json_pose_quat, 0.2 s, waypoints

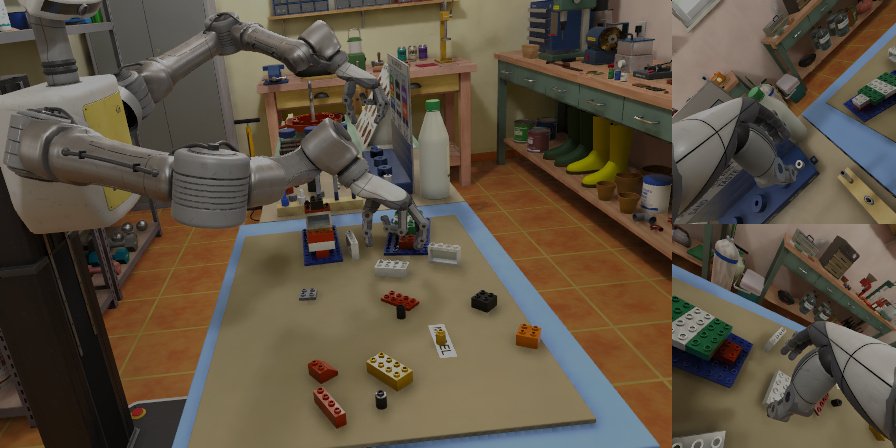R 688 -169 71, 1 1 -100, 94 -33 1, 79, tips 11 3 134, 25 99 135, 7 99 135, -11 44 71. L 684 272 228, 0 0 -100, -98 21 0, 44, tips 14 -21 134, 26 -81 135, 7 -81 135, -11 -44 71. Base. Camera 575 -1170 520, 0 93 -37, 99 -4 -9
{"right": {"position": [0.688, -0.169, 0.071], "rotation": [0.000, -0.815, -0.579, -0.007], "gripper": 0.079, "thumb": [0.011, 0.003, 0.134], "index": [0.025, 0.099, 0.135], "middle": [0.007, 0.099, 0.135], "ring": [-0.011, 0.044, 0.071]}, "left": {"position": [0.684, 0.272, 0.228], "rotation": [0.001, 0.629, -0.777, 0.001], "gripper": 0.044, "thumb": [0.014, -0.021, 0.134], "index": [0.026, -0.081, 0.135], "middle": [0.007, -0.081, 0.135], "ring": [-0.011, -0.044, 0.071]}, "base": [0.000, 0.000, 0.000]}

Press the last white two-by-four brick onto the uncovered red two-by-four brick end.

{"right": {"position": [0.681, -0.189, 0.067], "rotation": [0.000, -0.817, -0.577, -0.004], "gripper": 0.080, "thumb": [0.011, 0.002, 0.134], "ring": [-0.011, 0.044, 0.070]}, "left": {"rotation": [-0.001, 0.630, -0.777, -0.001], "thumb": [0.014, -0.020, 0.134]}}
